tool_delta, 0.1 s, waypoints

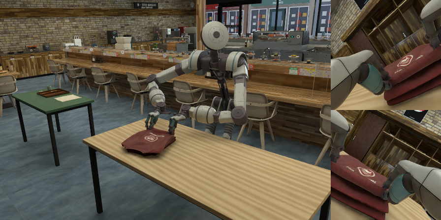R -158 828 2145, -30 80 -52, -40 -60 -69, 0, tips 20 44 153, 30 62 155, 3 61 154. L 16 831 2045, -31 80 -51, 41 60 69, 2, tips 24 -41 154, 30 -63 155, 7 -64 155. Base. Camera 909, -1 30 95, 100 4 0

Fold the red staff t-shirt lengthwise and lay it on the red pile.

R500494501499500500500t506539483i498476488m503489494 L500506501501499501498t502460483i497528486m500513493 B500500500
